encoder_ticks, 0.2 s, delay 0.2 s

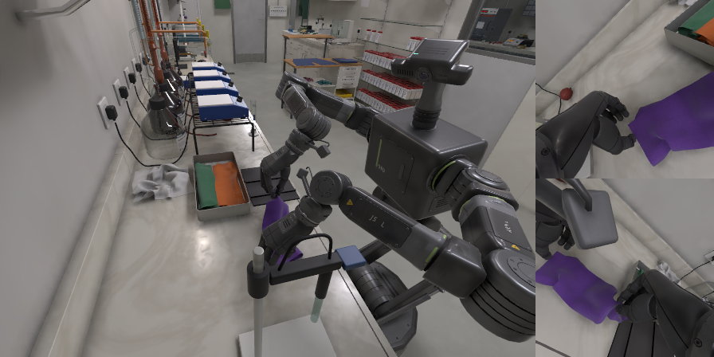R joints 119 20 -95 107 -107 83 -94, 492 2 87, 1 0 -100, 100 4 1, 0, tips 16 37 126, 21 53 126, 3 49 127, -12 47 122, -28 49 109. L joints 107 49 -90 111 66 -79 66, 534 186 39, -3 0 -100, -100 -3 3, 34, tips 15 -22 124, 21 -71 125, 4 -72 125, -13 -72 122, -28 -74 110. Torso joints 208. Base. Camera 675 561 547, -23 -79 -57, -96 26 2
3406,2280,973,3263,829,2995,978,0,16,37,126,21,53,126,3,49,127,-12,47,122,-28,49,109,3262,2601,1029,3308,2802,1145,2801,34,15,-22,124,21,-71,125,4,-72,125,-13,-72,122,-28,-74,110,208,0,0,2048

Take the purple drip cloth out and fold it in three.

3408,2280,974,3263,831,2996,977,0,16,54,120,20,44,123,4,43,124,-12,48,122,-28,50,109,3260,2579,1004,3307,2779,1153,2842,34,15,-23,124,21,-72,125,4,-72,125,-13,-72,122,-28,-74,110,207,0,0,2048
